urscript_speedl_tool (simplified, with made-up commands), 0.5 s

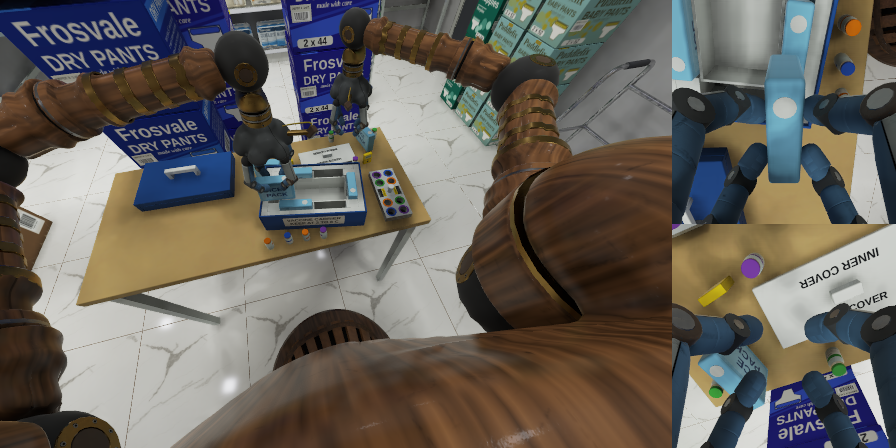R 48 529 717, -1 100 -1, -61 0 79, 54, tips 0 -37 178, 36 0 179, 0 37 179, -36 0 179. L -168 468 412, -5 100 0, 81 4 -58, 43, tips 0 32 178, 31 0 179, 0 -31 178, -32 0 178. Base. Camera 672, 0 87 50, 100 0 0

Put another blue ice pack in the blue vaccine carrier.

right: speedl(in_tool([-0.155, 0.016, 0.002, 0.01, 0.01, -0.85]), a=5)
right: rq_move(184)
right: set_thumb([0.000, 0.000, 0.000])
right: set_index([0.000, 0.000, 0.000])
right: set_middle([0.000, 0.000, 0.000])
right: set_ring([0.000, 0.000, 0.000])
left: speedl(in_tool([0.141, 0.187, -0.026, 0.02, -0.02, 0.14]), a=5)
left: rq_move(218)
left: set_thumb([0.000, 0.000, 0.000])
left: set_index([0.000, 0.000, 0.000])
left: set_middle([0.000, 0.000, 0.000])
left: set_ring([0.000, 0.000, 0.000])
set_base([0.000, 0.000, 0.000])
